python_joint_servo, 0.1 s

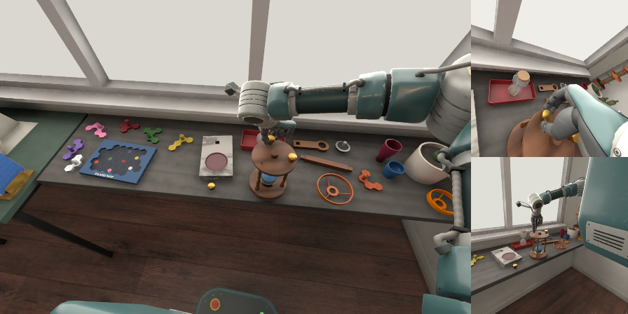R joints 101 19 -113 101 64 -88 124, 561 -22 199, 1 1 -100, 78 -63 0, 21, tips 14 28 124, 24 65 126, 7 64 126, -10 40 66, -21 39 59. Torso joints 707. Base. Camera 127 11 660, 59 11 -80, 18 -98 0
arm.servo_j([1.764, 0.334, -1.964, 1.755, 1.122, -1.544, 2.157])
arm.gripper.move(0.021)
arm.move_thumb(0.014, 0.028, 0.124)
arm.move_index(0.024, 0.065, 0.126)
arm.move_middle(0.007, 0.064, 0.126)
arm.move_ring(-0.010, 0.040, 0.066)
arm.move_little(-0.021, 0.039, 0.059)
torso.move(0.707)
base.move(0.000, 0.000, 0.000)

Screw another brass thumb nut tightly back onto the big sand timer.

arm.servo_j([1.742, 0.291, -1.940, 1.688, 1.176, -1.628, 2.259])
arm.gripper.move(0.006)
arm.move_thumb(0.015, 0.032, 0.124)
arm.move_index(0.023, 0.063, 0.125)
arm.move_middle(0.007, 0.062, 0.124)
arm.move_little(-0.021, 0.039, 0.060)
